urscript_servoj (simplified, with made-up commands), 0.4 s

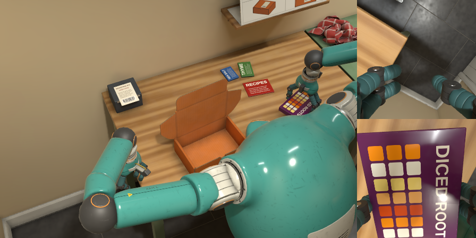R joints 61 107 -67 139 89 -66 -144, 281 -360 105, 1 0 -100, -97 -24 -1, 94, tips 0 -57 146, 12 54 147, -12 54 147. L joints 28 107 -26 132 98 -72 -27, 300 378 137, -1 0 -100, -35 94 0, 36, tips 0 27 146, 12 -26 147, -12 -27 147. Torso joints 472. Base. Camera -435 618 1364, 55 -32 -77, -52 -85 -2
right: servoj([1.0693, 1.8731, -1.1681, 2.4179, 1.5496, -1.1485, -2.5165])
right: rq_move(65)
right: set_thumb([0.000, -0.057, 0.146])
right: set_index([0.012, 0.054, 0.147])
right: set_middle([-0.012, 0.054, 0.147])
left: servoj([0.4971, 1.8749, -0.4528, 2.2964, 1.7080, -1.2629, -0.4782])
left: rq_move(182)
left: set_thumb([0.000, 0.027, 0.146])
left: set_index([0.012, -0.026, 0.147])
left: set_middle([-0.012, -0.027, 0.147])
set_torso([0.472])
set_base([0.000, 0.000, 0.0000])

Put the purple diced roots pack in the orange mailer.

right: servoj([1.0819, 1.8877, -1.1544, 2.4233, 1.5756, -1.1612, -2.5251])
right: rq_move(95)
right: set_thumb([0.000, -0.030, 0.146])
right: set_index([0.012, 0.031, 0.146])
right: set_middle([-0.012, 0.031, 0.146])
left: servoj([0.4962, 1.8765, -0.4530, 2.2965, 1.7088, -1.2608, -0.4790])
